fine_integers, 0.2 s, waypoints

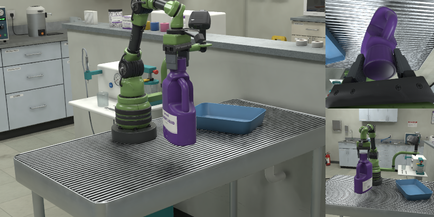R 298 -26 329, 0 -1 -100, 25 -97 1, 57. Camera 1646 -1213 649, -75 62 -25, 64 76 -3
29773,-2563,32892,31120,3908,17,5700

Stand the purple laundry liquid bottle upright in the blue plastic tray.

27553,3488,33986,30854,5614,10,4701
